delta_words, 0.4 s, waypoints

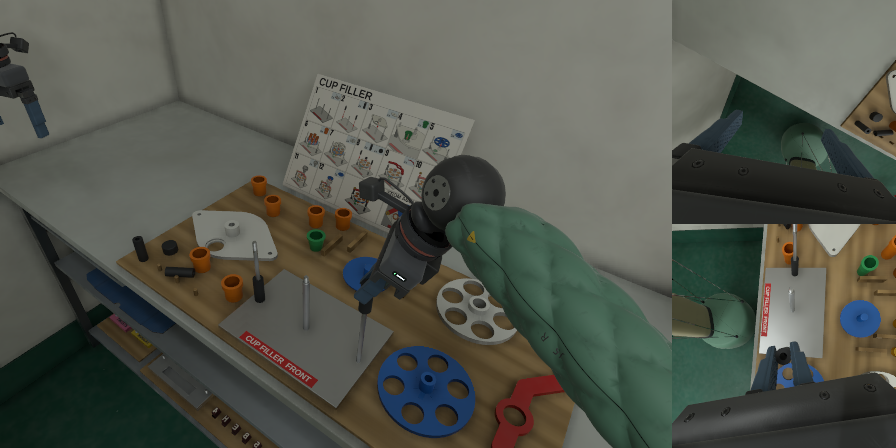R 63 448 421, -42 89 16, 34 -1 94, 18. L -623 408 799, 0 100 0, 94 0 -33, 110. Base. Camera 647, 3 62 78, 100 -4 0

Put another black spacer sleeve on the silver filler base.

R right 1 down 63 tipaway 0 close 6 L right 0 B500500500
